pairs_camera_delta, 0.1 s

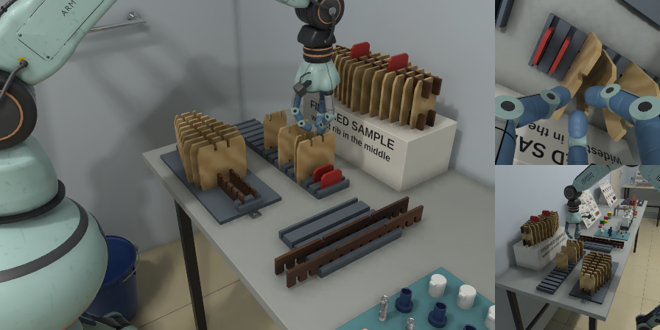R 152 -89 975, 5 86 51, -51 -42 75, 16, tips 0 -16 147, 14 8 146, -14 8 146. Base. Camera 579, -5 -86 -52

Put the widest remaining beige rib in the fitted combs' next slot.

position x=+0 y=+6 z=+4 rotation rx=+0.0 ry=+0.1 rz=-0.1 grip=-1 thumb thumb_x=+0 thumb_y=+1 thumb_z=+0 index index_x=+0 index_y=+0 index_z=+0 middle middle_x=+0 middle_y=+0 middle_z=+0 | base forward=+0 left=+0 turn_left=+0.0
